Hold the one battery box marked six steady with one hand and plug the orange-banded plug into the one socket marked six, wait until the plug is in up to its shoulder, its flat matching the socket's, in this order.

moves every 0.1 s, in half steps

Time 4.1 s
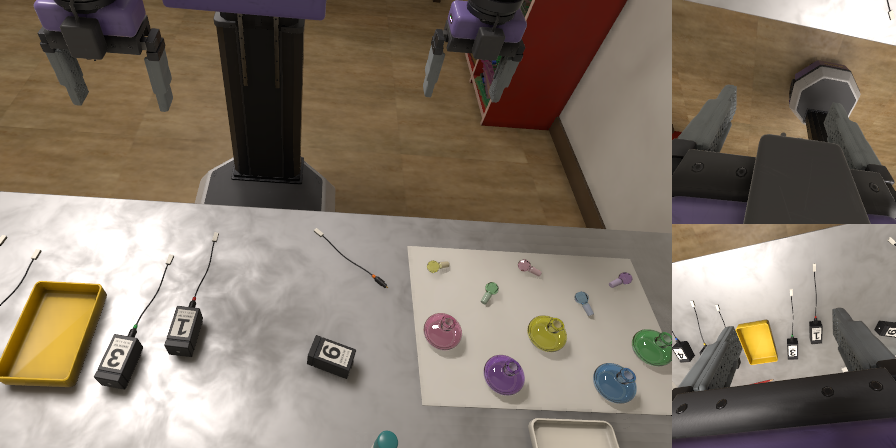C553 R443603364500600500600500500094e411542441 L559614395500600500400500500094e526526465

hold
L495506491498500501500
L489514479494502501500
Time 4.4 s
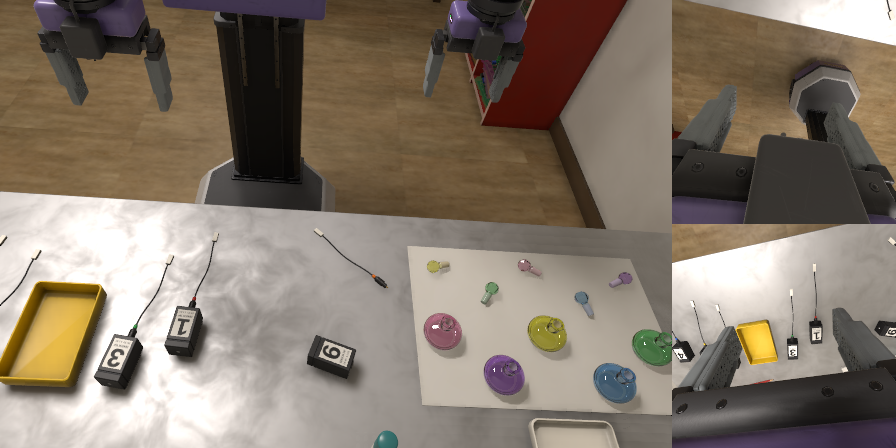C553 R443603364500600500600500500094e411542441 L559614395500600500400500500094e526526465

L476530454488506502500
R500500500 L461546425479510504500
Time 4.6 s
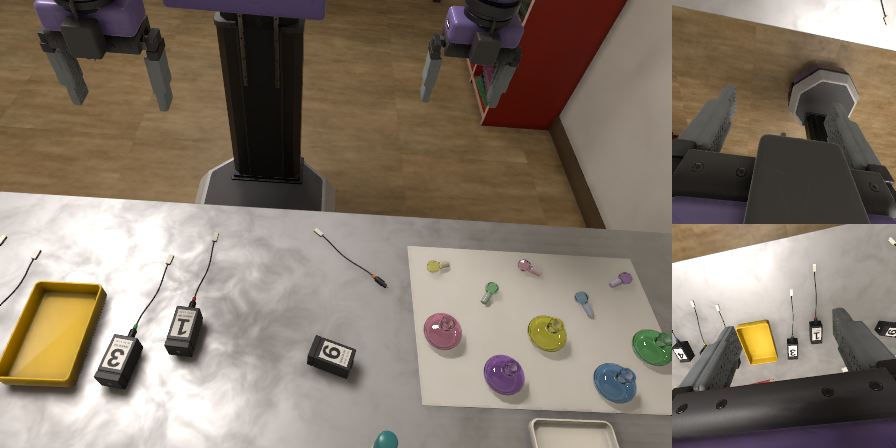C553 R443603364500600500600500500094e412542441 L558615393500600498400500501094e527526464

L448562401472512503500
L437572384467514506500
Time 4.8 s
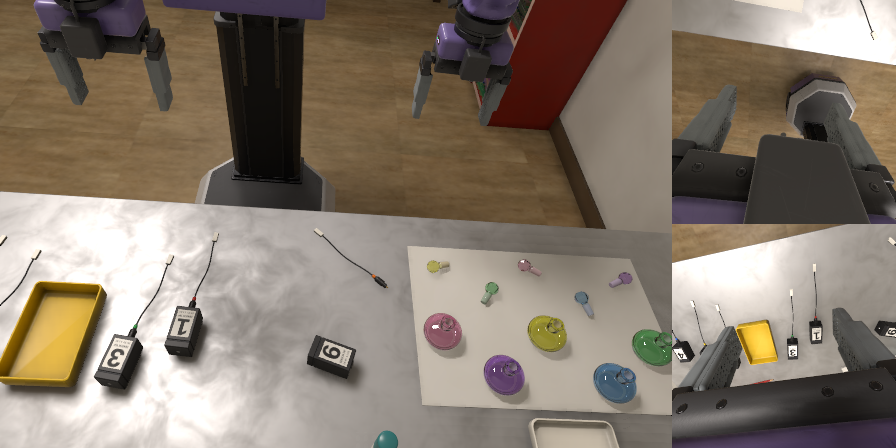C553 R443603364500600500600500500094e412542441 L554620385498600491400498505094e528528460

L433578375464514505500
L431578371463514506500
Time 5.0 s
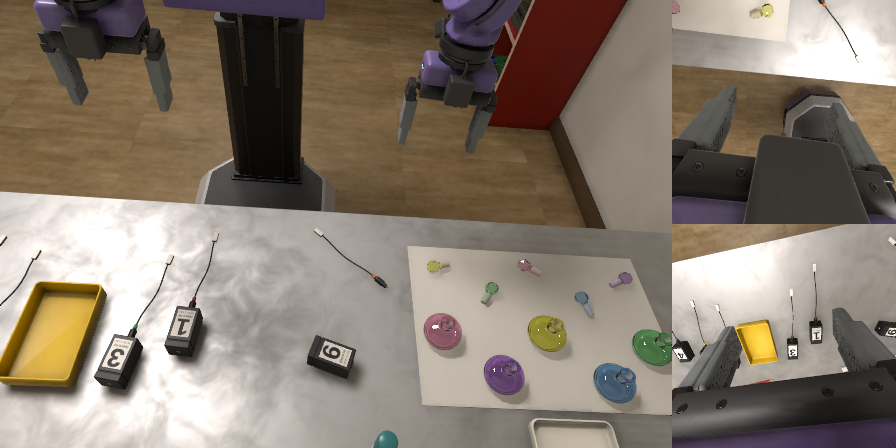C553 R443603364500600500600500500094e412542441 L548627375496598482400498509094e529531455

L430580370461514507500
L430578370461514507500
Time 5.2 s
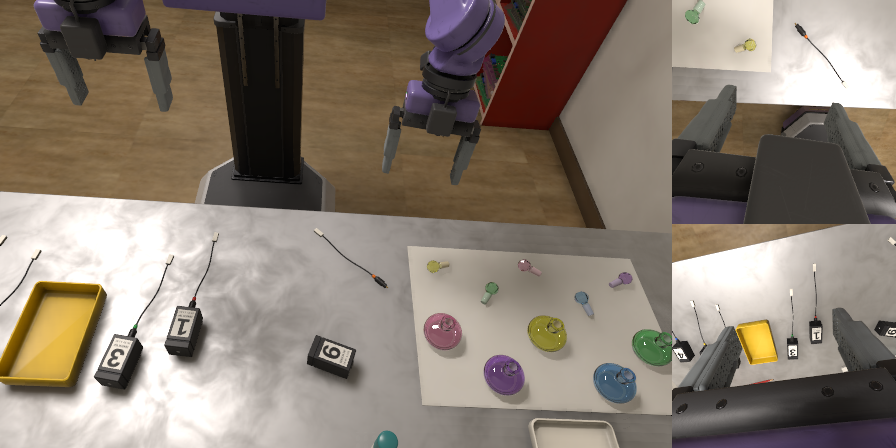C553 R443603364500600500600500500094e412542441 L543633365494596473401497513094e530535449

L430578370461516507500
L430578370461516507500
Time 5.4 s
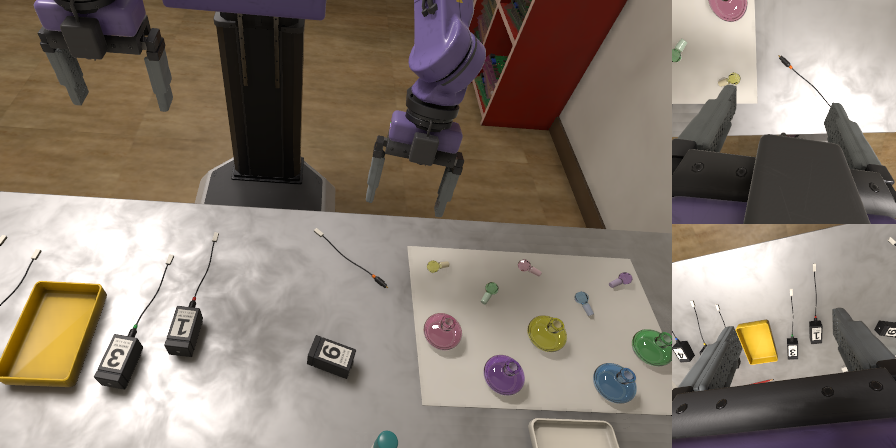C553 R443603364500600500600500500094e412542441 L537640355491593464402497517094e532540443

L431578371461514507500
L431576371461514507500
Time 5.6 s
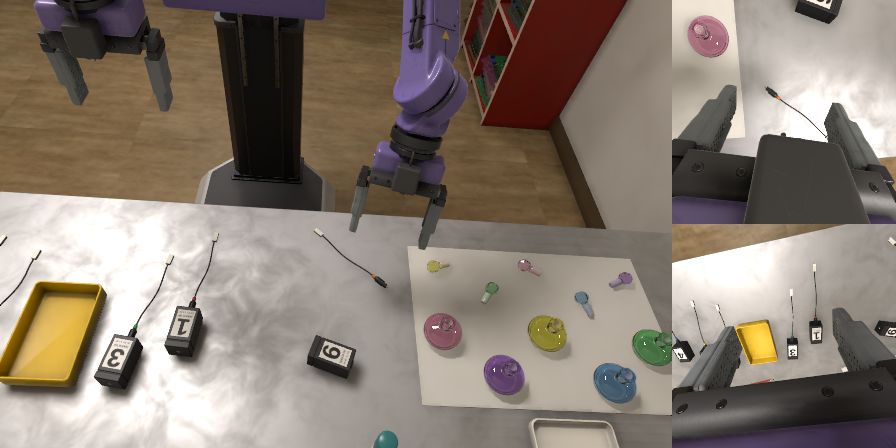C553 R443603364500600500600500500094e412542441 L533644347488590457402497521094e534547436

L431574376463514506500
L436570380463514506500
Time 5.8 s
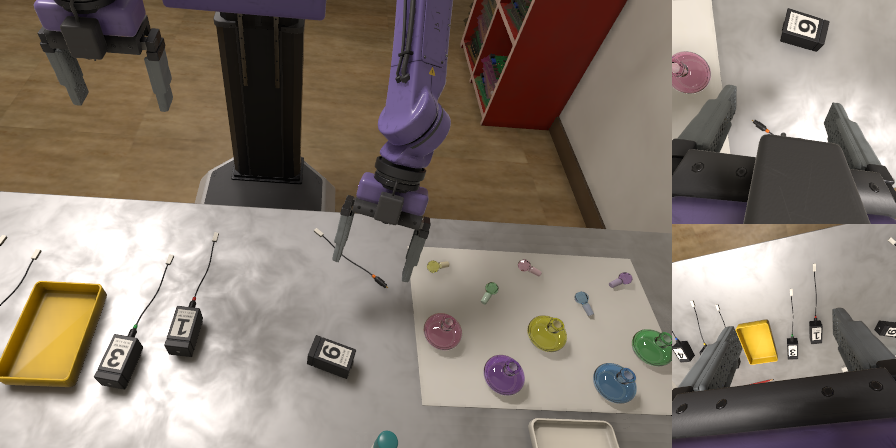C553 R443603364500600500600500500094e411542441 L526652334484583447404498526094e536556430

L446558400469510505500
L460544424475508504500
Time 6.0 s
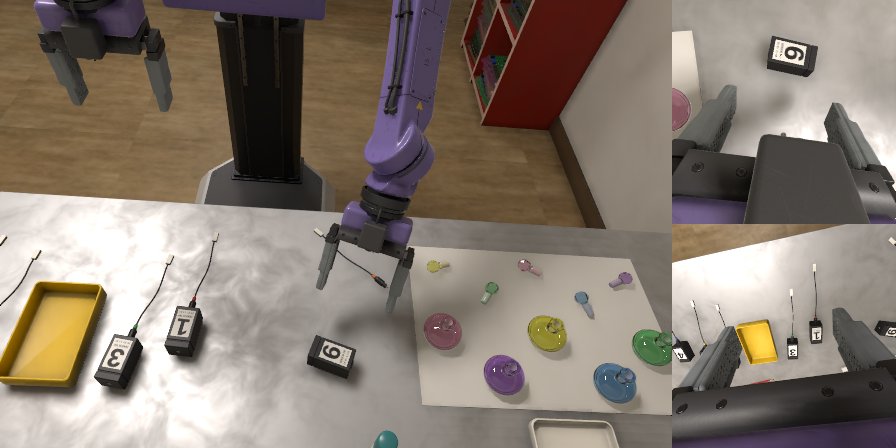C553 R443603364500600500600500500094e411542441 L521658325480578441405499530094e537565426

L475526452483504502500
L487514475
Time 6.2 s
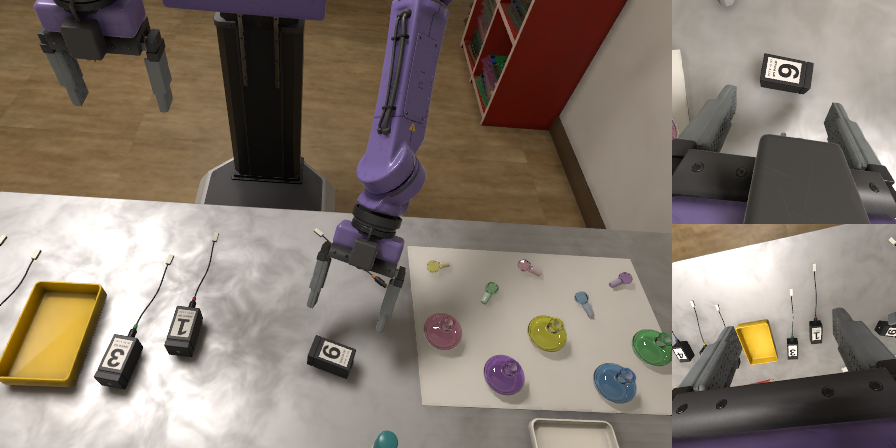C553 R443603363500600500600500500094e411542441 L518660321479575438405499531094e537571423

hold
hold
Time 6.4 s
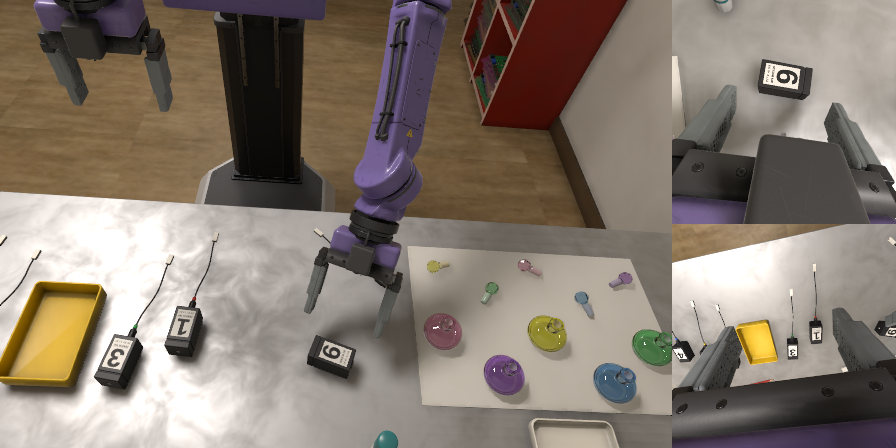C553 R443603364500600500600500500094e412542441 L518661319479574436405500532094e537572423

hold
L499500498498500501494
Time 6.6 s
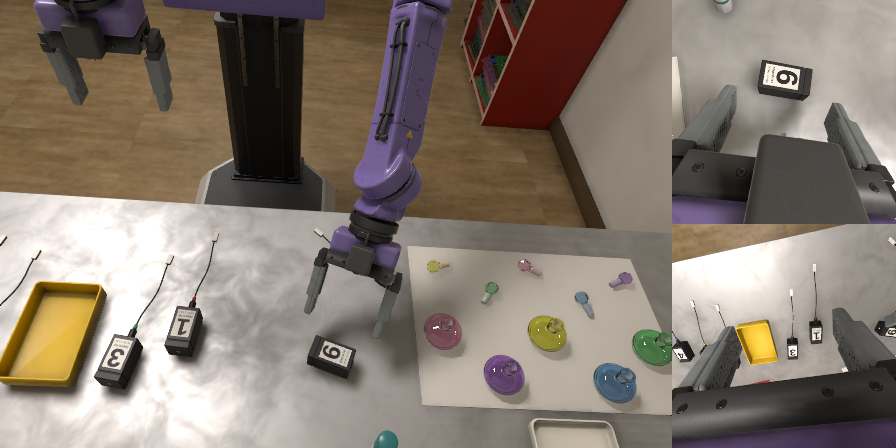C553 R443603364500600500600500500094e412542441 L518661319479573435405500532094e537572423

L497506495
L495512487
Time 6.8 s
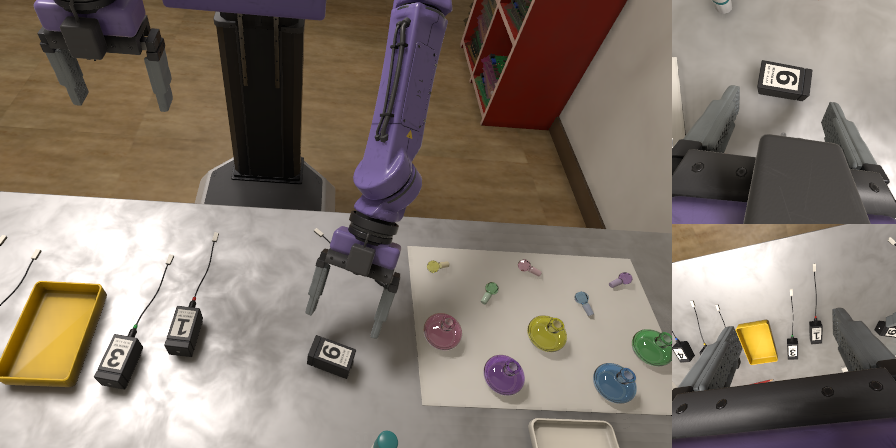C553 R443603364500600500600500500094e412542441 L517661319478573435405500532088e538573423

L493526474
L491538464
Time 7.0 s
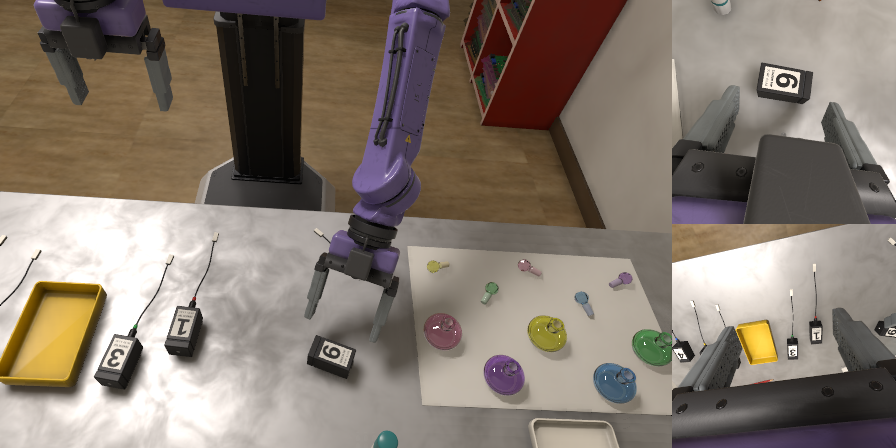C553 R443603364500600500600500500094e412542441 L517663317478573435405500532088e537575422

L488544459
L486542460
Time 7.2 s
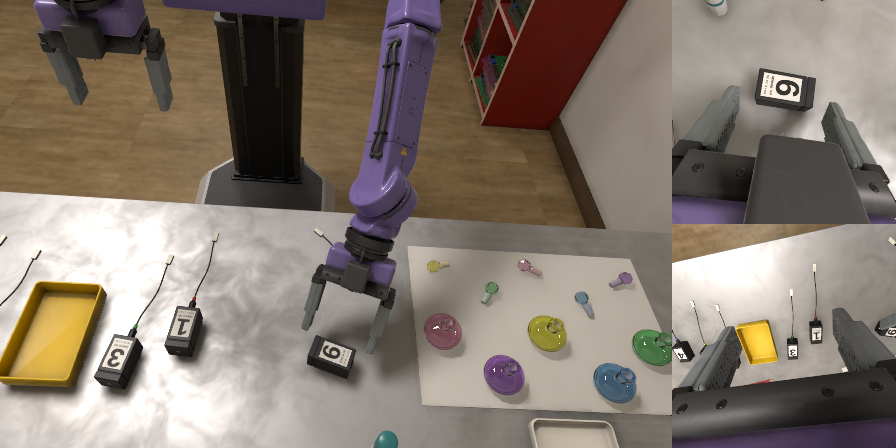C553 R443603364500600500600500500094e411542441 L516666314478573435405500532088e535581420

L489536465500500500500
L492528475
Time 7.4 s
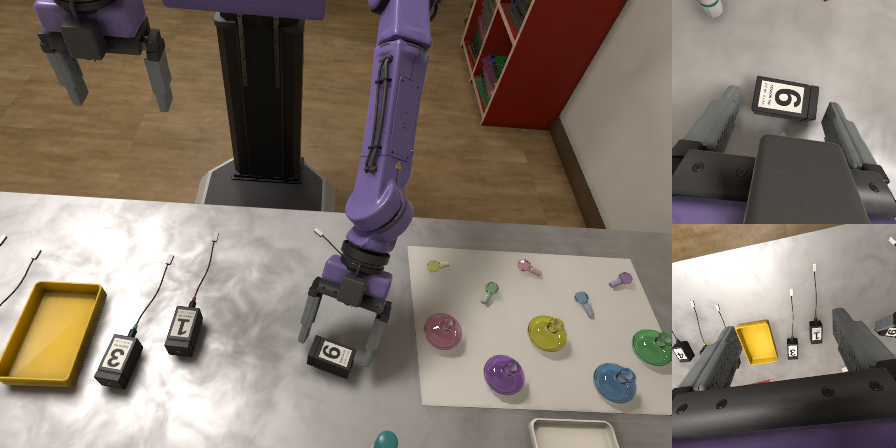C553 R443603364500600500600500500094e412542441 L515669312478573435405500532088e532587419

L493518483
L495510491500500500460
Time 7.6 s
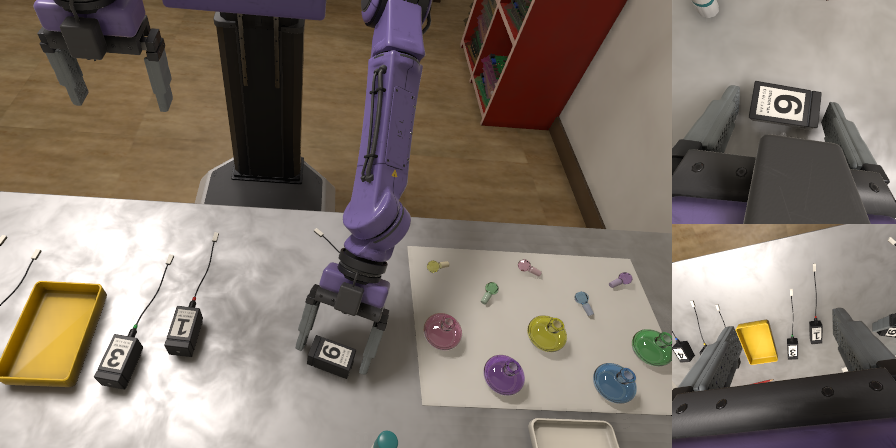C553 R443603364500600500600500500094e412542441 L514672309478573436405500532088e531592419

L497504495500500500460
L499502498500500500460
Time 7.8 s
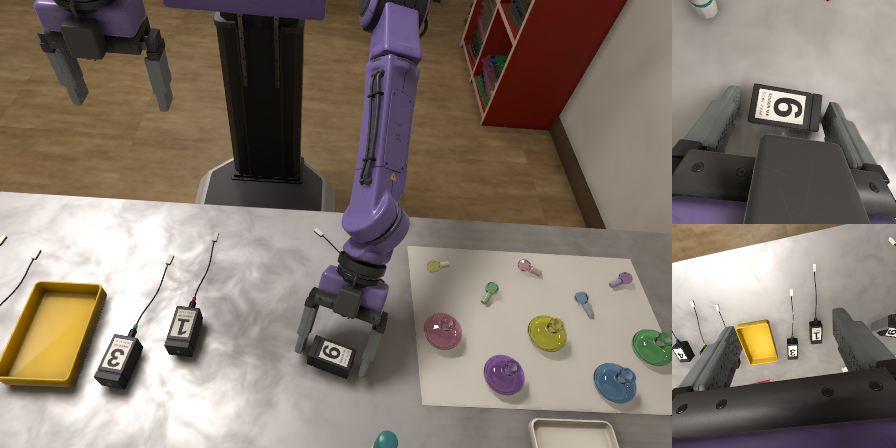C553 R443603364500600500600500500094e412542441 L514672309478573436405500532088e530593419

hold
L500500500500500500460
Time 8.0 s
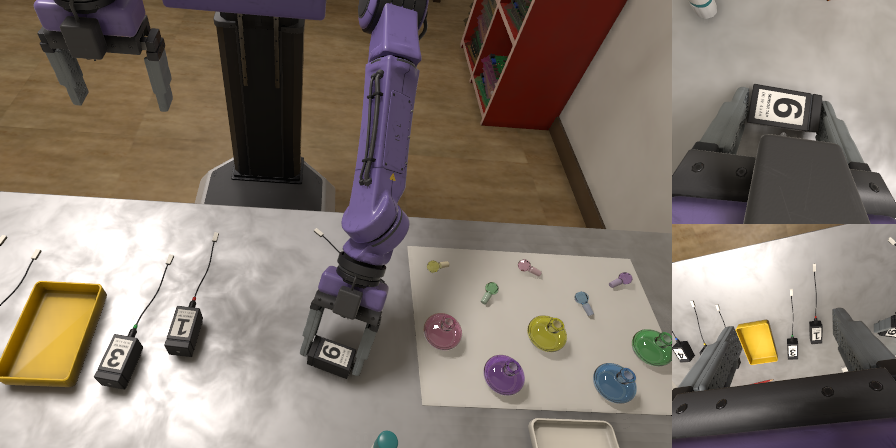C553 R443603364500600500600500500094e412542441 L514672309478573436405500532070e530593419

L500500500500500500490
L500500500500500500490
L500498500500500500490
L501496502
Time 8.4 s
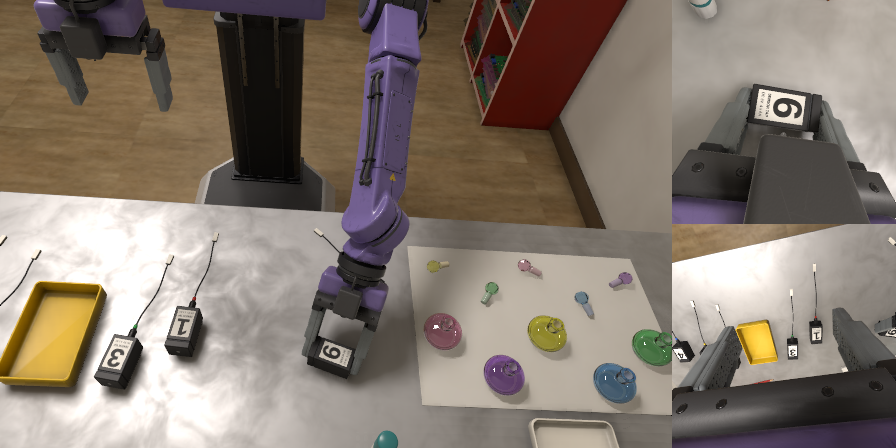C553 R443603364500600500600500500094e412542441 L514672309478573436405500532064e530594419

L500488504
L497478511500498500500
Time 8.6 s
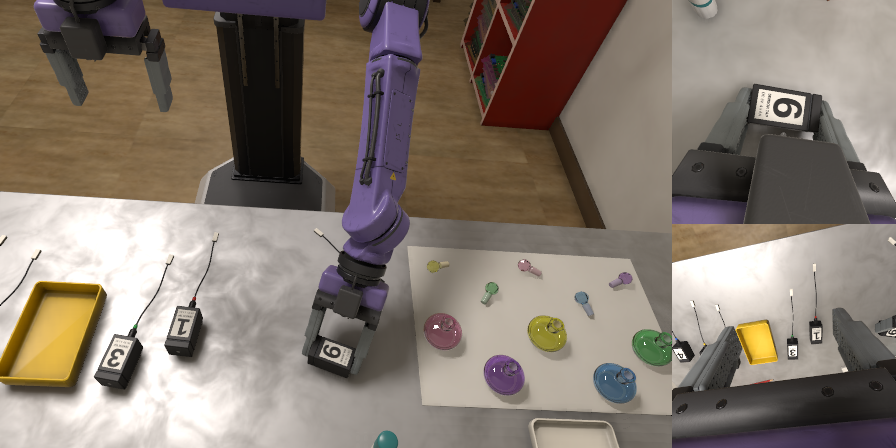C553 R443603364500600500600500500094e412542441 L514672309478573436405500532064e530593419

L485472528498494501500
L474470550500488500500
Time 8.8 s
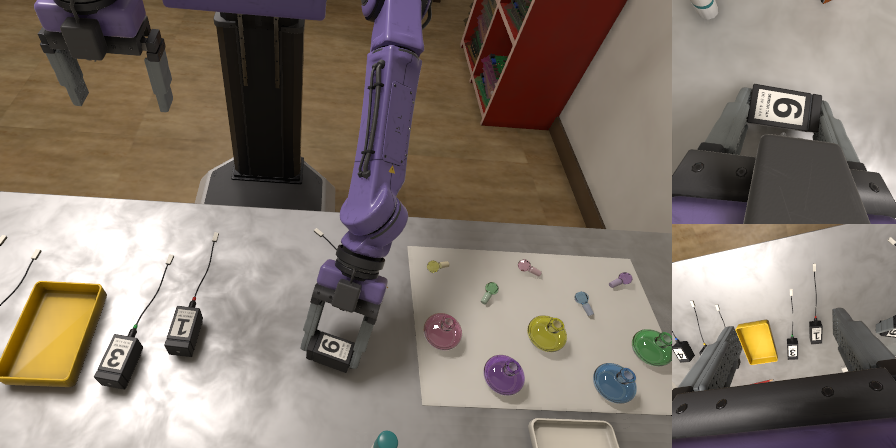C553 R443603363500600500600500500094e412542441 L514670310479573435405500531064e530589419

L456478575500482500500
L443486595500476500500
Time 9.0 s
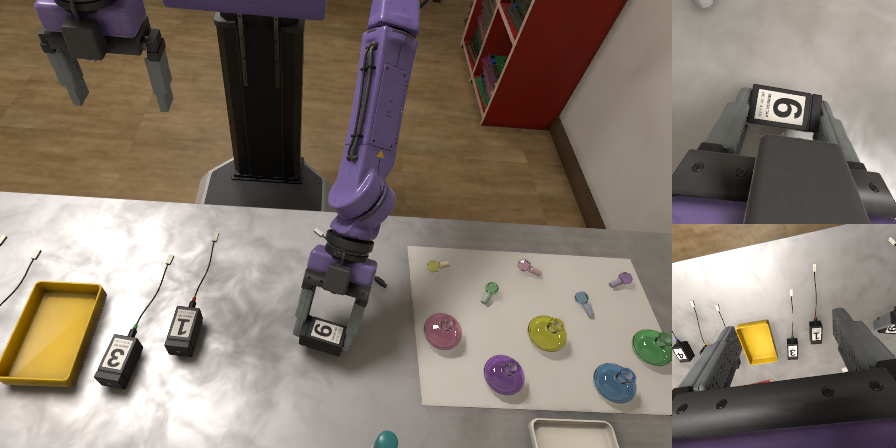C553 R443603364500600500600500500094e412542441 L511668315481573434404499527064e529580420

L436494607502472499500
L435498613502472499500
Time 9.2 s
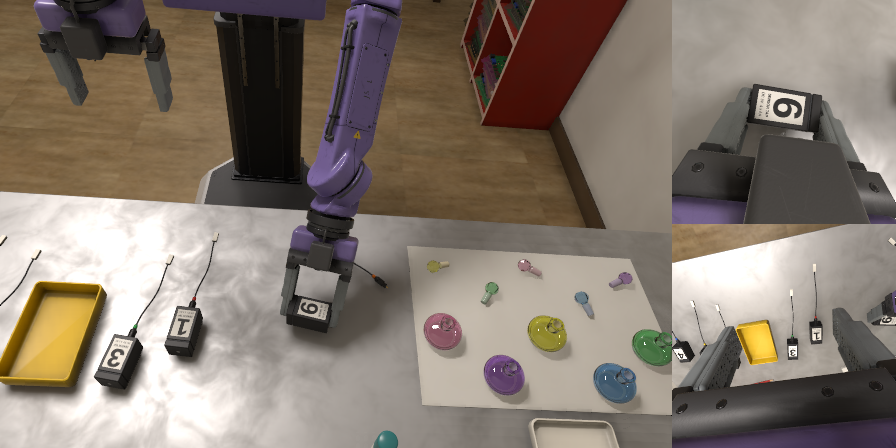C553 R443603364500600500600500500094e412542441 L504667325487573433402499518064e524571422

L437500614501472497500e407428537
L439504608501474497500e409444538
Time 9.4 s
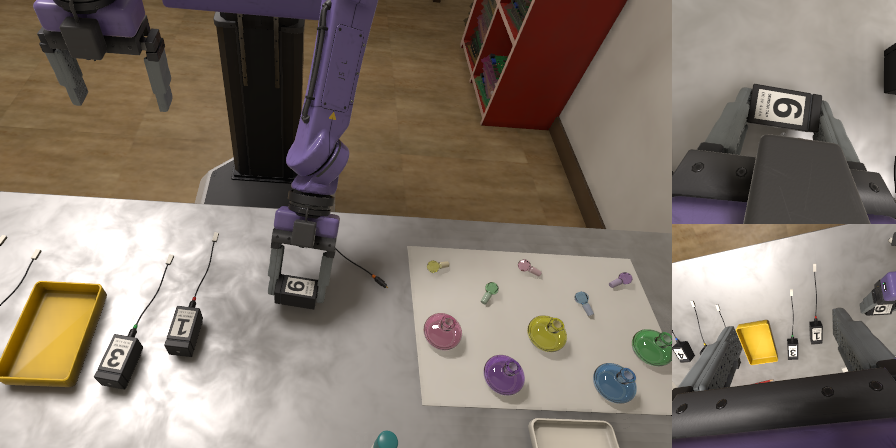C553 R443603364500600500600500500094e412542441 L499667334492573432401499510064e517565425

L449508596499478498500e421460534
L456512579e438474528
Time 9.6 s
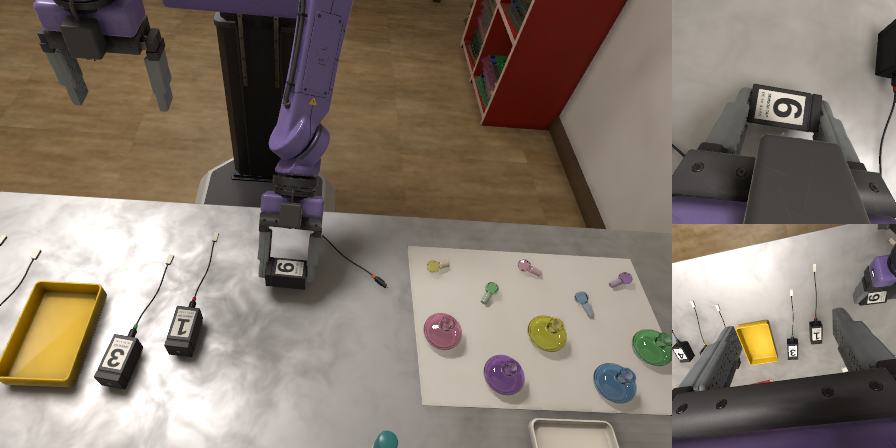C553 R443603364500600500600500500094e412542441 L495668342497573432400500504064e510561428

L467512558500492500500e462486518
L477510539e484492508
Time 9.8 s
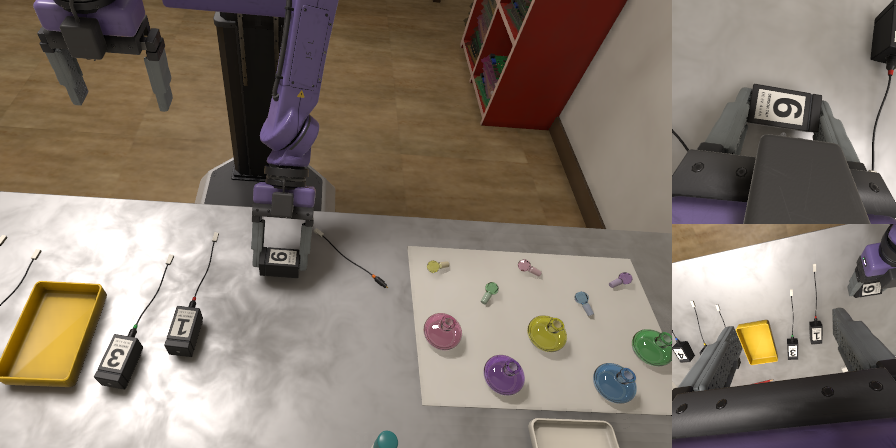C553 R443603364500600500600500500094e412542441 L492668346498573431400500503064e506559430

L489506522e497496504
L494502510e501498502
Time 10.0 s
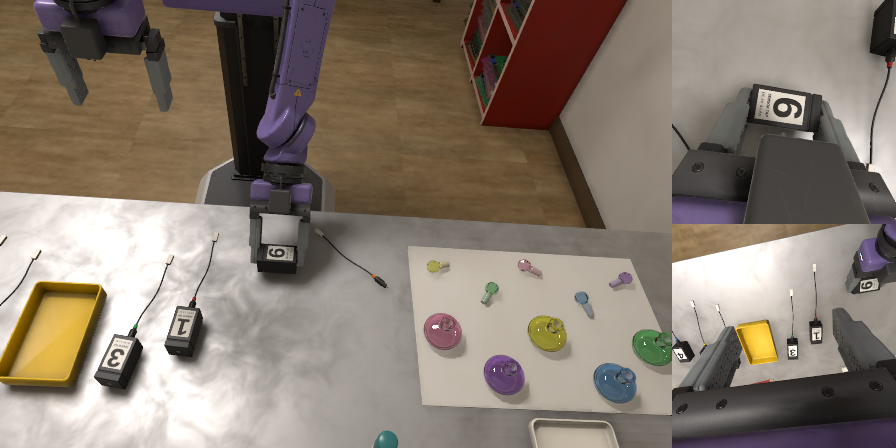C553 R443603364500600500600500500094e412542441 L491669348499573432400500502064e506559430

hold
hold
hold
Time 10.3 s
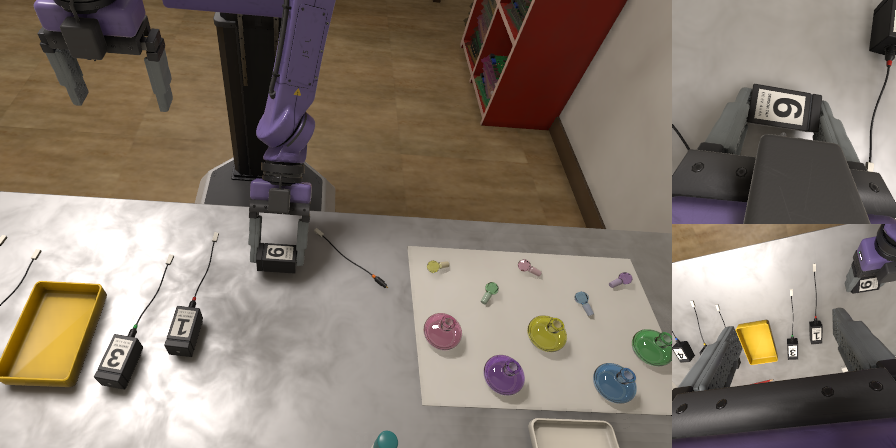C553 R443603364500600500600500500094e412542441 L491669349499573432400500502064e506559430

L500502500
L500506500
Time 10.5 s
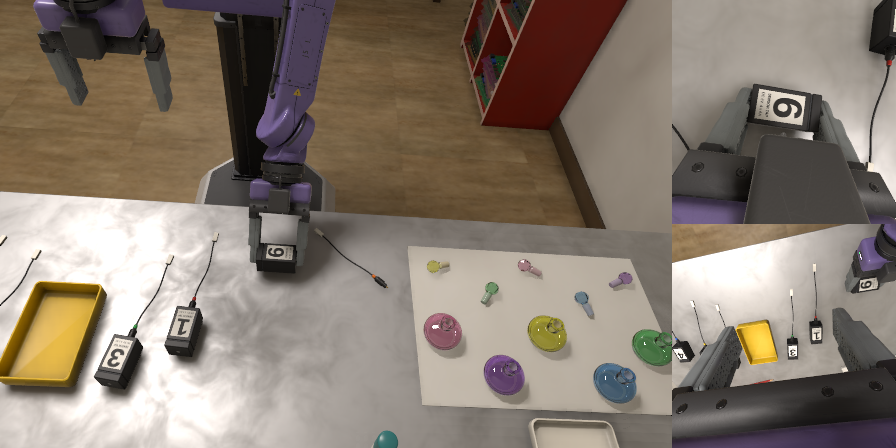C553 R443603364500600500600500500094e411542441 L491669349499573432400500502064e506559430

L500512500
L500514500
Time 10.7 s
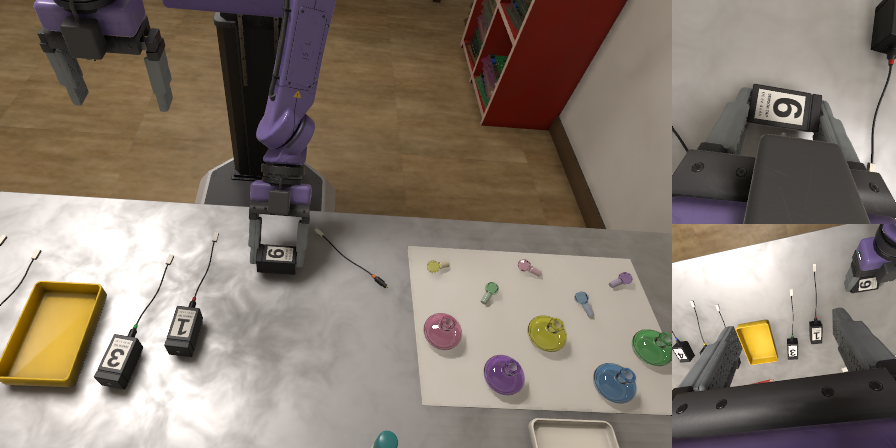C553 R443603364500600500600500500094e411542441 L491670349499573432400500502064e506560430

L500514500
R500502500500502500500 L500510500
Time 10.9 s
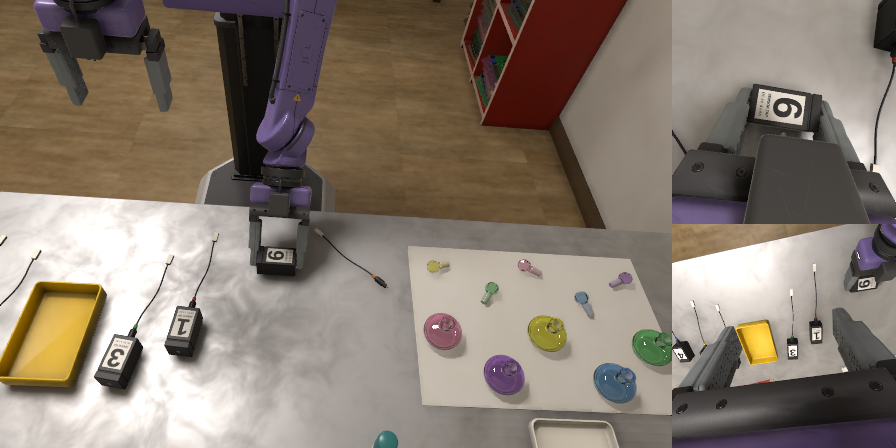C553 R443603364500600500600500500094e411542441 L491672349499573432400500502064e506561429

R506510499503508496500
R514522497506518495500 L500500500500500500523
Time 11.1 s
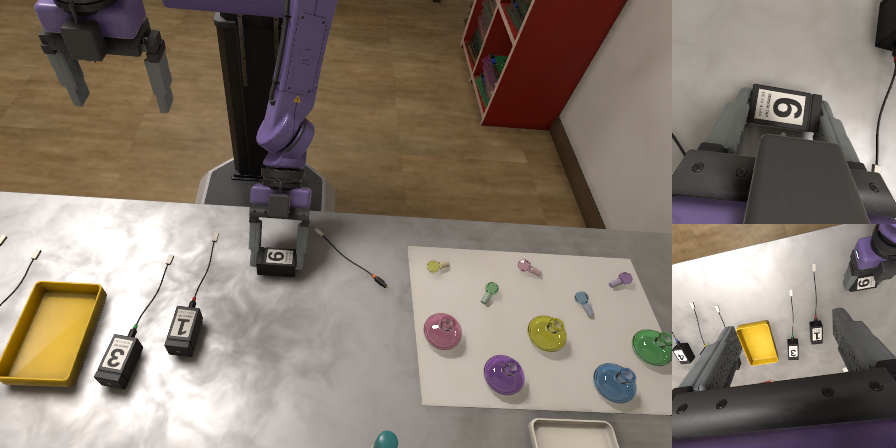C553 R443604363501600501600499498094e412543441 L491672349499573432400500502064e506561429

R529544494512534489500 L500494504
R537558490515544485500 L500490504
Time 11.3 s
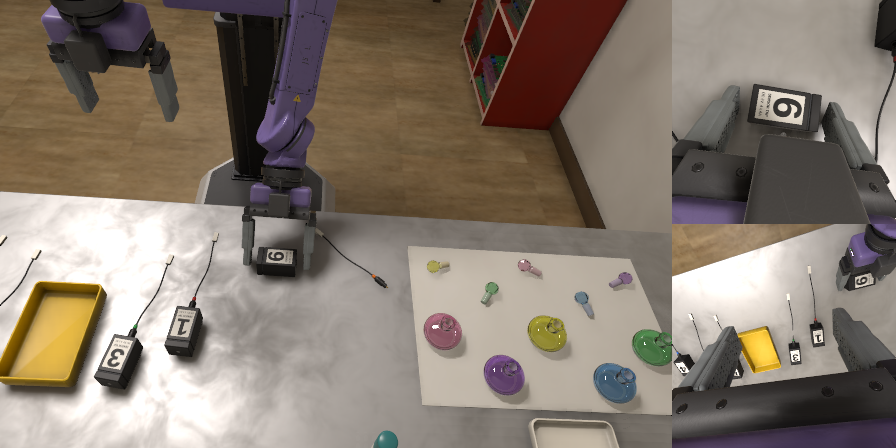C553 R445607363504600504599497488094e412544439 L491672349499573432400500502087e506561429

R532550492513538486500 L498490505e521490498
R520530494 Le545496490
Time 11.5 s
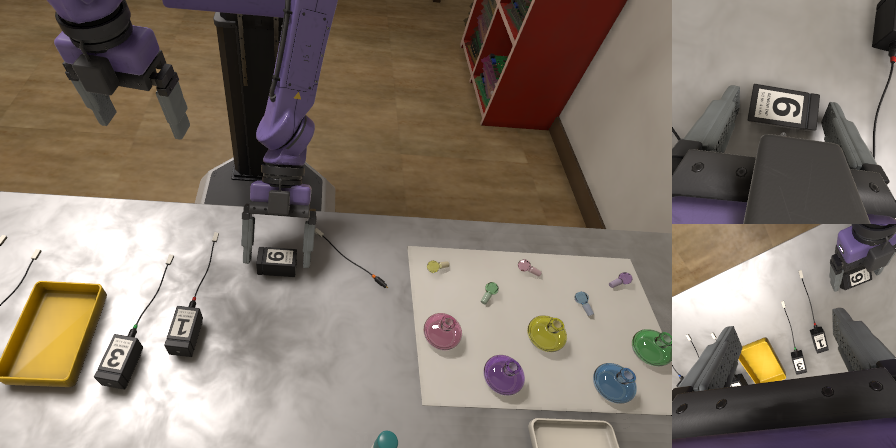C553 R448611362507599507598494479094e413548437 L491671349498573432400500502087e507560429

Le563504483
Le574512482
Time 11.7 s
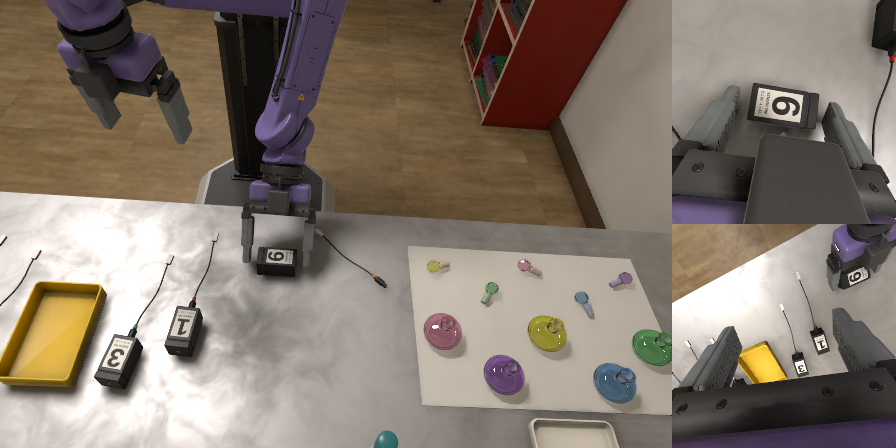C553 R449612362509599508597493475094e413549436 L491671349499573432400500502087e511560428

R506508499501508497472 L502492504e572508487
R523534492509528491500 L502474512e555488501
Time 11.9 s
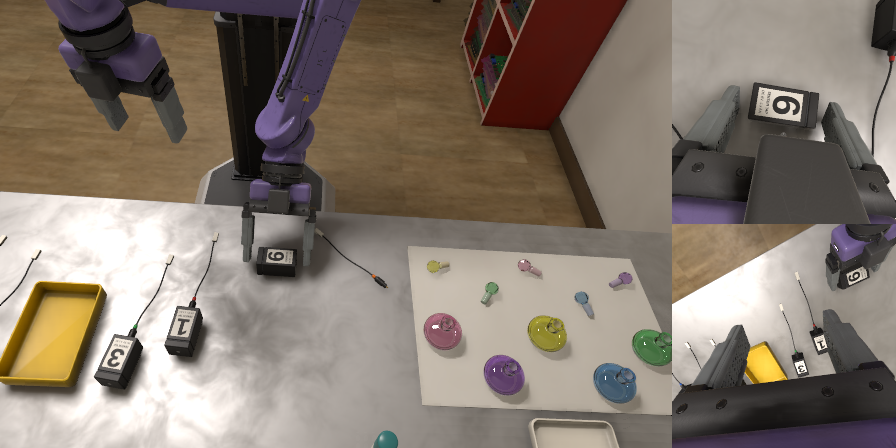C553 R449613362510599508596492473066e413549436 L491670350499573432400500502087e517561427

R541562488516548483500 L502454521
R553582484522564477500 L507438526503496501500
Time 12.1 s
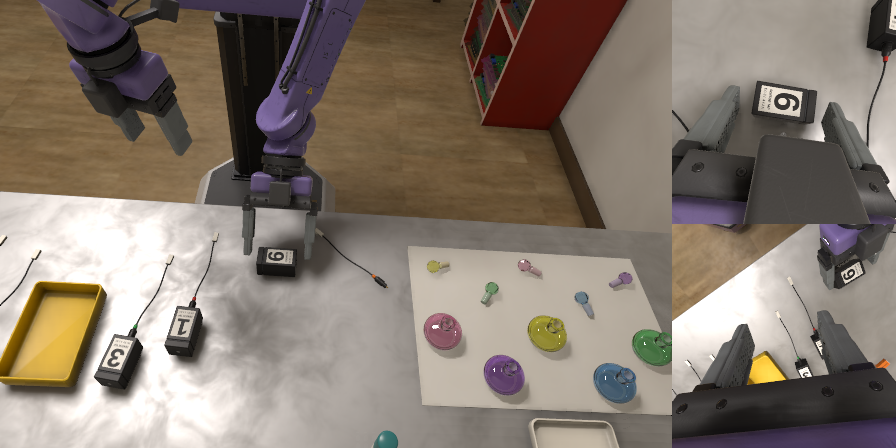C553 R453618361516598510591489459066e414552434 L491666351499573432400500502087e521559427

R558588481524570476500 L517438525508490503500
R560590480525572474500 L541454515520478508500
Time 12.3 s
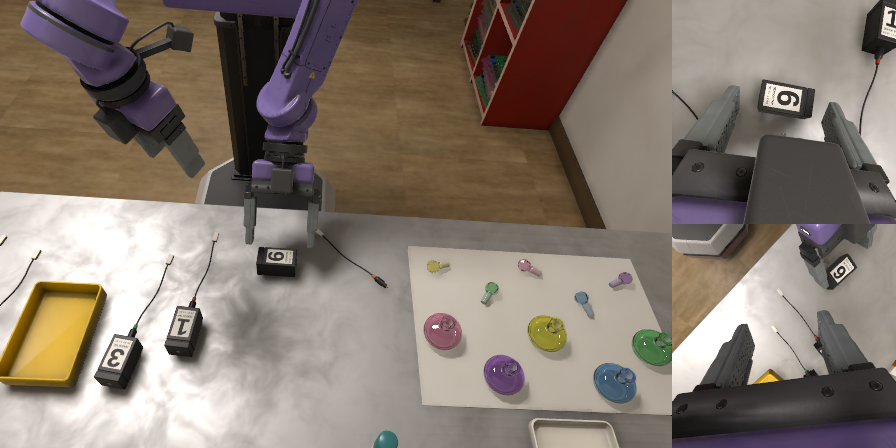C553 R457625359525596513580487442066e415557430 L492661353500575433400499499087e521554430

R561592479525574474500 L564474501529468512460e515472519
R562592477525574474500 L583494486536456517500e566506497
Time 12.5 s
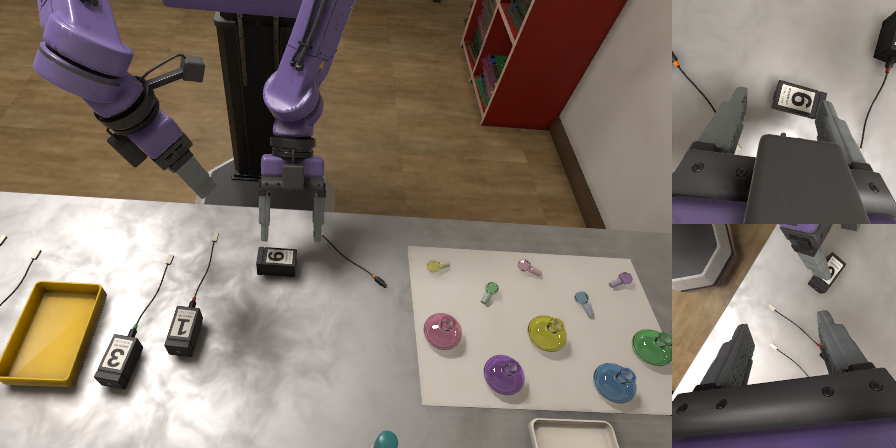C553 R462633358535593514566486426066e415562428 L498659353504580440401497489057e521551433

R563592474525574474500 L594508478542448521500
R562592472523574475500 L603518476548444523500
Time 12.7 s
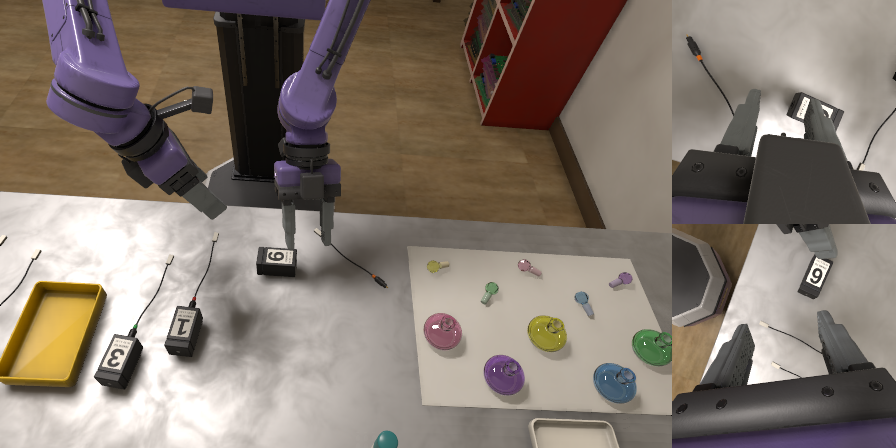C553 R467640356544589512548488413066e415567425 L505660351507586450404493474047e528552432

R560590473523572475500 L606520479550444523500
R557586475524570476500 L604518480551444525500
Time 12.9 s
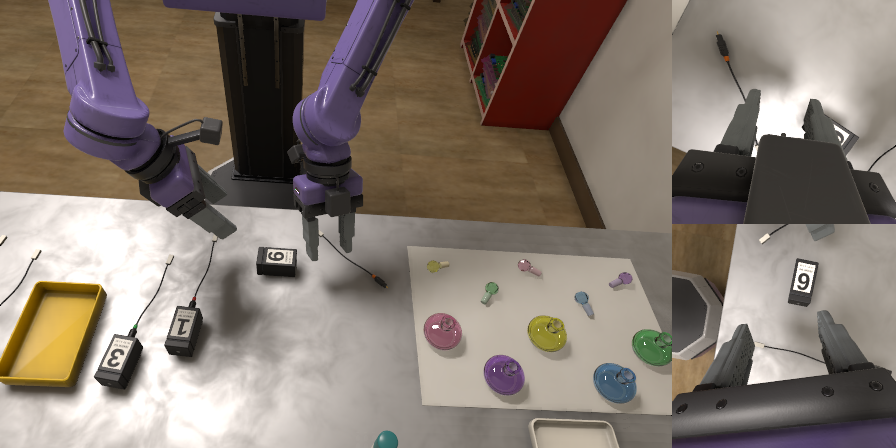C553 R472647354552585508529492405066e416572424 L514662349509593464410492458047e538558429

R551578476520564478500 L603516481550446523500
R542562481516554483500 L597516479548448523500
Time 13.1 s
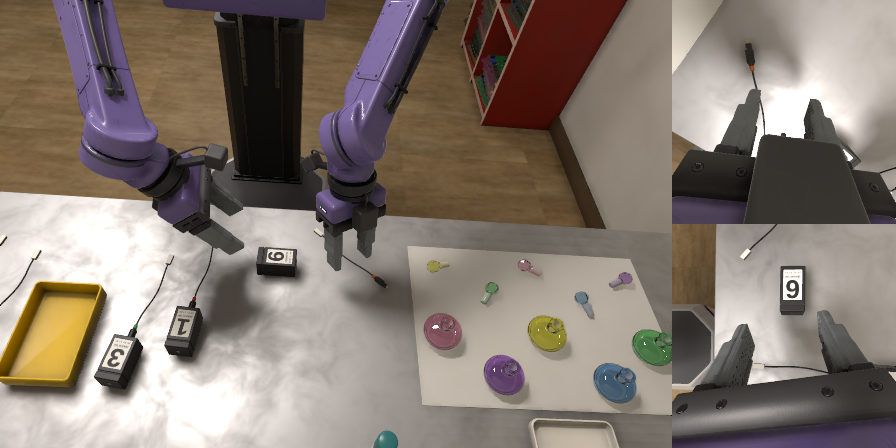C553 R475652352556582505516495401066e416577422 L520662348508596475416493447047e544565427

R530546484511538487500 L587514482544452520500
R518524491507522492500 L568510487535460516500
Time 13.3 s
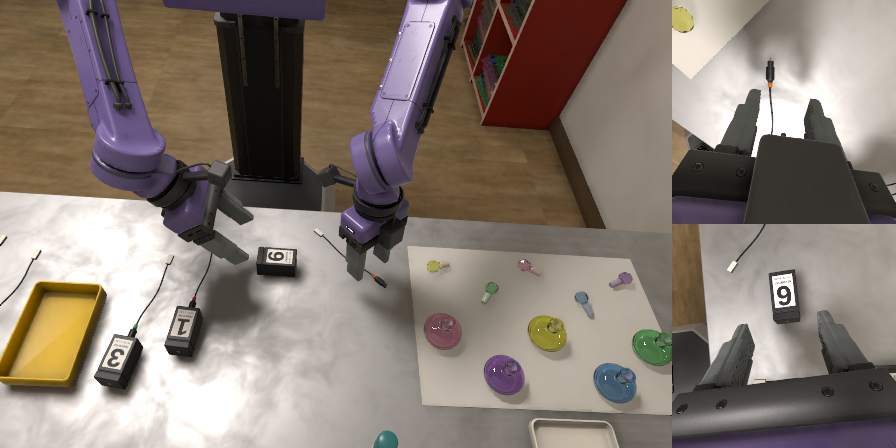C553 R479657350560580500501500400066e417579422 L530664346504600491427497432047e545572425

R507512496 L546506492524472512500
L525502496513484507500
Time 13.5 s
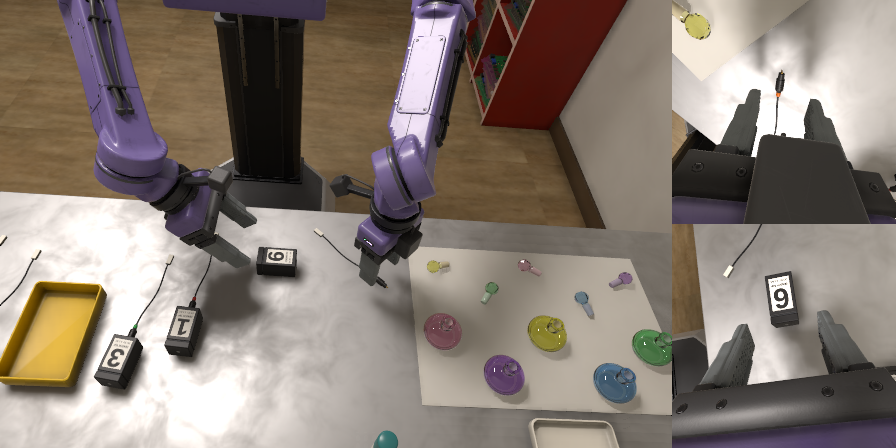C553 R479658350561579500499500400066e417580422 L533665345501600497431499427047e545577423

hold
hold
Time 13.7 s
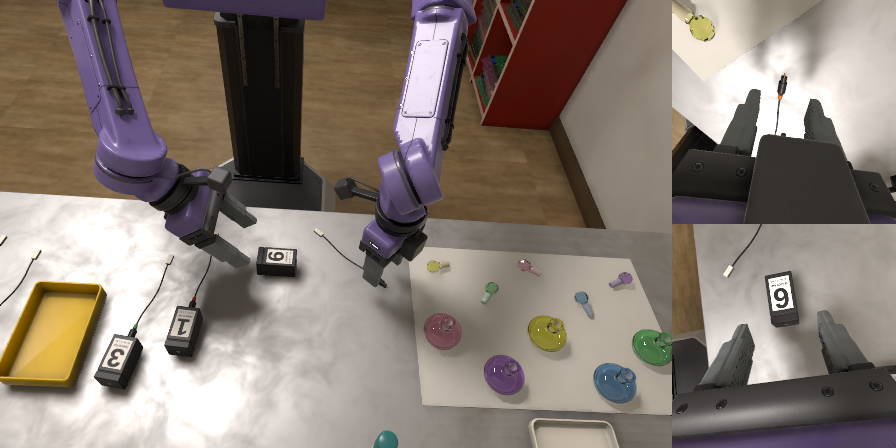C553 R479658350561579499498500400066e417581422 L534665345500600500433499425047e545579423

hold
hold
R504506500 L500504500500500500460
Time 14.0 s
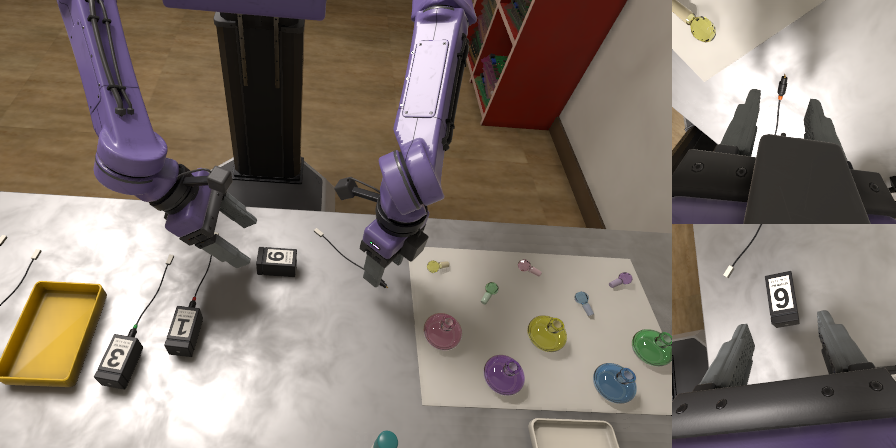C553 R479658350561579499498500400066e417581422 L534665345500600500434500425047e545579423

R510514502 L500508500500500500460
R522528502 L503518501500500500461
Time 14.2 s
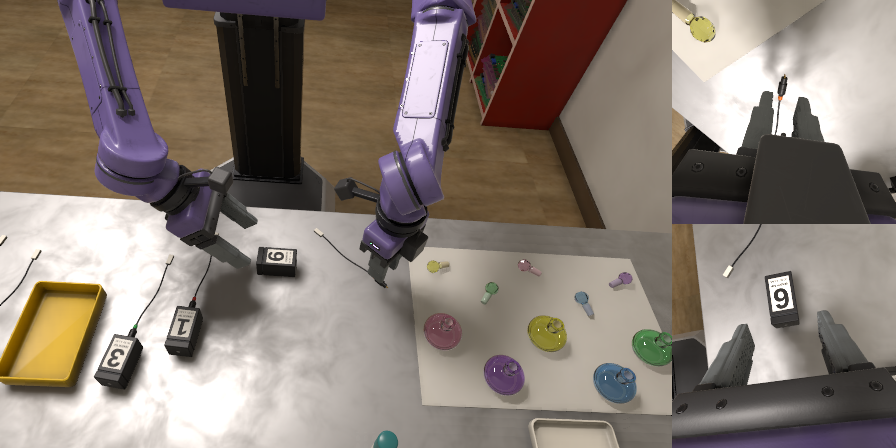C553 R479659350561579499498500400066e417581422 L534665345500600500434500425024e545580423

R530538500500500500490 L504526503
R537546501 L505532504
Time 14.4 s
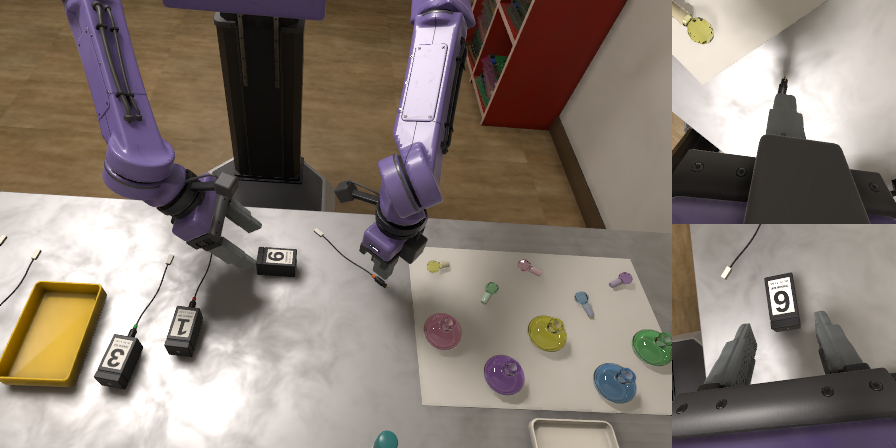C553 R482662350561579500499501400056e419584422 L534667345500600500434500425000e545581422

R536546499 L505532506
R532540501 L503528505
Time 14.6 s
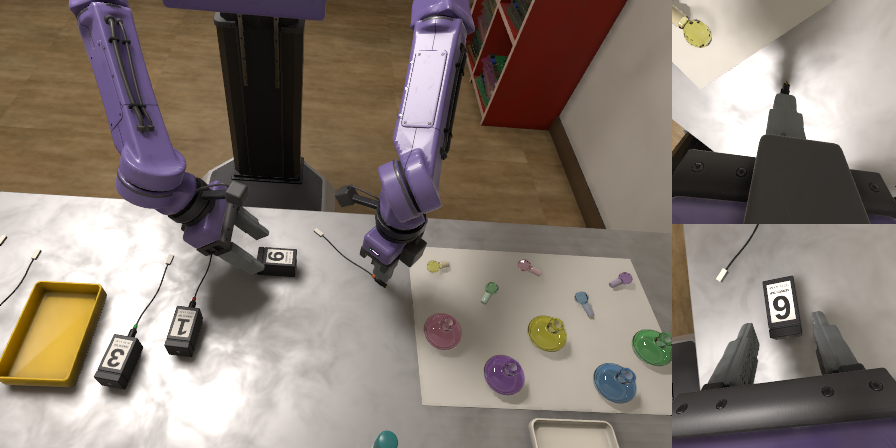C553 R485666350561579500499501400056e421589422 L535670345500600500434500425000e545582422

R525532501 L502524504
R516522501 L501518502
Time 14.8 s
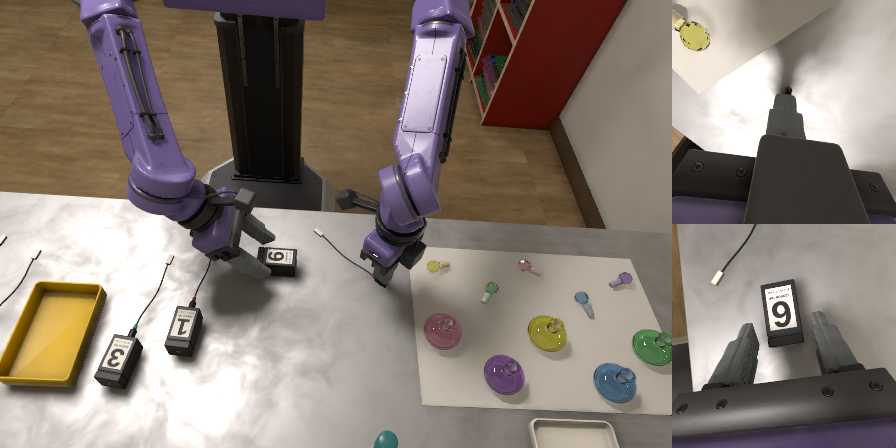C553 R487668350561579500499501400056e423593422 L535671346500600500434500425000e545583422

R511514499 L500512500
hold
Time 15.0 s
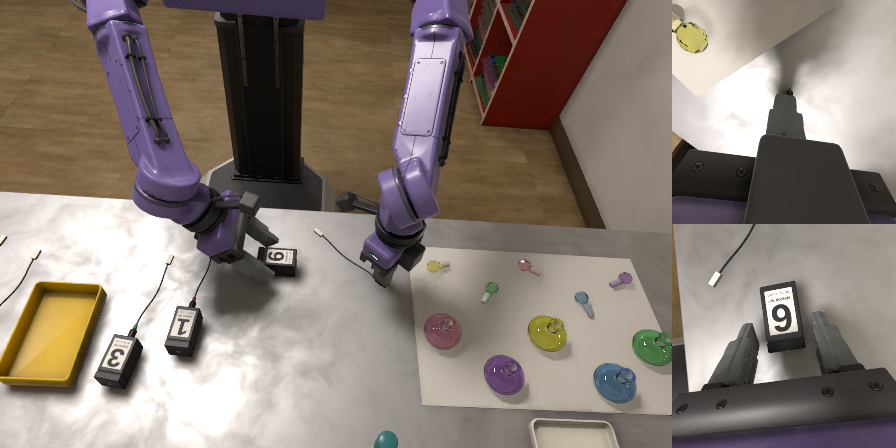C553 R488670350561579500499501400056e423595422 L535673346500600500434500425000e545584422

R503502501497500499460 L496502497
R500500500498500501460 L492502493
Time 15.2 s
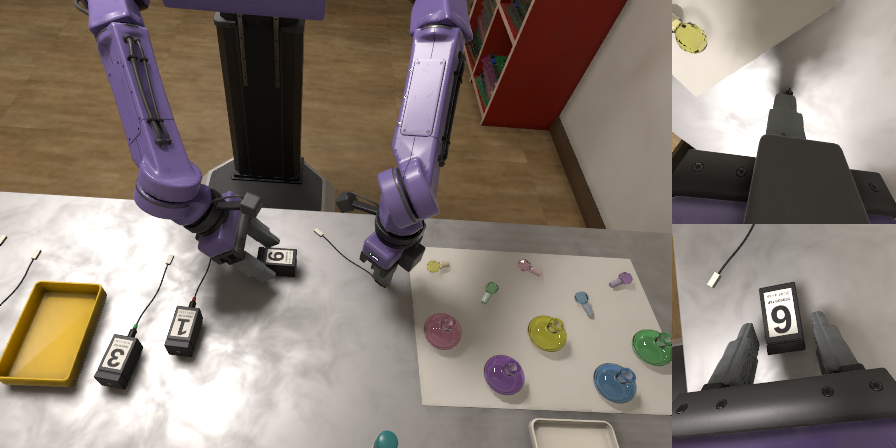C553 R488670350561579499499500400051e424596422 L535673346500600500434499425000e545584422

R500500500500500500460 L487502489
R500500500500500500490 L486502487
